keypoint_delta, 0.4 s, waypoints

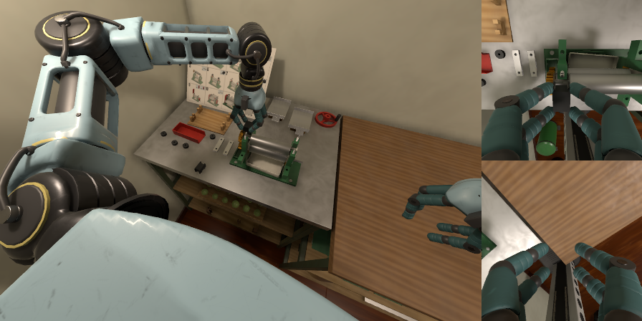R 384 344 81, 0 100 0, 52 0 -86, 32, tips 19 -24 131, 19 24 131, -19 24 131, -19 -25 131. L 24 368 389, -1 100 0, 93 1 -38, 17, tips 19 16 130, 19 -17 131, -19 -17 131, -19 17 131. Base. Head 29 56. Camera 558, 0 83 56, 100 0 0

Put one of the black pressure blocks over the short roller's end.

R499500502504501494499499501t500499500i500499500m500501500r500499499 L501514500489500505515500495t500487495i500523489m500524489r500477489 B500500499 E500500
